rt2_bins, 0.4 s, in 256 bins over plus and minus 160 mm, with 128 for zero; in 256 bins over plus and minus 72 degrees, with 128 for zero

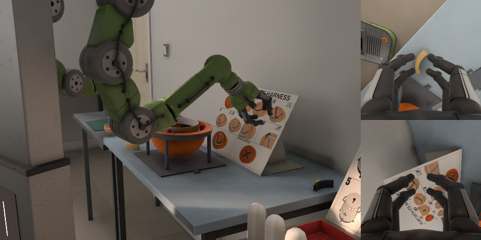R 546 -318 1034, 74 -19 -64, -47 53 -70, 25, tips 18 -21 146, 18 20 146, -18 20 147, -18 -20 147. L 482 285 891, 6 4 -100, 93 35 7, 24, tips 19 20 147, 18 -20 147, -18 -20 147, -18 20 147. Base. Camera -553 -921 1293, 74 64 -22, 65 -76 -2

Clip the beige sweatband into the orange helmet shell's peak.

0 128 128 128 128 128 128 205 128 128 128 128 128 128 128 128 128 128 128 128 129 116 111 124 133 103 206 128 128 128 128 128 128 128 128 128 128 128 128 128 128 128
